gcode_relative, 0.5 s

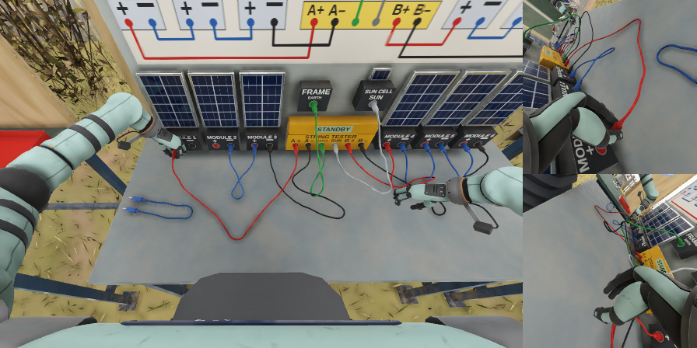R 350 -410 86, 13 -6 -99, 42 91 0, 26, tips 13 20 105, 18 58 105, 3 59 106. L 536 289 81, 14 21 -97, 1 98 21, 8, tips 12 -27 104, 17 -48 105, 3 -48 105. Base. Head 0 54. Camera 73 -1 632, 57 0 -82, 0 -100 0

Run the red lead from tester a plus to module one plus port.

T1 G91 G1 X0.0 Y0.0 Z0.0 A0.0 B0.0 C0.0 S25.5
T2 G91 G1 X6.4 Y-0.1 Z-0.9 A-0.1 B-0.8 C-0.9 S0.0
T2 M100 (thumb) -1.4 0.3 -0.3
